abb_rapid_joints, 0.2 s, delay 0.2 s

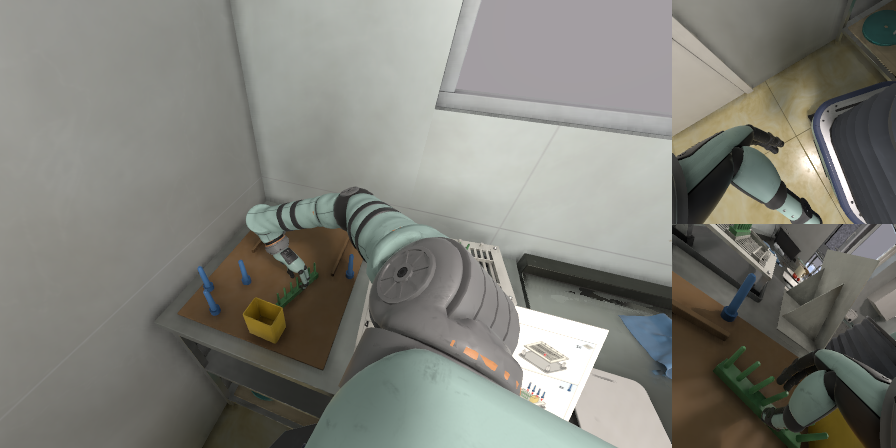R joints 47 57 -66 59 136 -122 -120, 378 -430 863, 0 0 -100, -99 16 0, 33, tips 13 17 105, 17 62 106, 3 63 105. L joints -11 12 -7 46 43 -45 21, 87 275 537, -56 -40 -73, -67 -29 68, 81, tips 13 10 103, 18 -89 104, 3 -90 105. Torso joints 356. Base. Head -59 40. Camera 51 -74 1496, 37 -65 -66, -86 -52 3
T_ROB_R: MoveAbsJ [46.9,56.7,-66.1,59.1,136.4,-122.2,-120.2], vmax, fine, tool0;
T_ROB_R: g_MoveTo 33.0;
T_ROB_R: Set_thumb [12.7,17.0,104.6];
T_ROB_R: Set_index [17.4,62.2,105.7];
T_ROB_R: Set_middle [3.4,63.1,105.1];
T_ROB_L: MoveAbsJ [-10.7,11.7,-7.1,46.4,42.5,-44.9,21.1], vmax, fine, tool0;
T_ROB_L: g_MoveTo 80.6;
T_ROB_L: Set_thumb [12.8,10.4,103.3];
T_ROB_L: Set_index [17.8,-89.0,104.3];
T_ROB_L: Set_middle [3.4,-89.5,105.2];
Set_torso [356.4];
Set_base [0.0,0.0,0.0];
Set_head [-58.8,40.3];

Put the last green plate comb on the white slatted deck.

T_ROB_R: MoveAbsJ [44.9,51.3,-64.9,51.2,130.8,-118.9,-125.9], vmax, fine, tool0;
T_ROB_R: g_MoveTo 28.4;
T_ROB_R: Set_thumb [12.7,17.8,104.1];
T_ROB_R: Set_index [17.4,60.6,105.1];
T_ROB_R: Set_middle [3.4,61.0,104.8];
T_ROB_L: Set_thumb [12.7,10.4,103.3];
Set_head [-58.7,40.2];
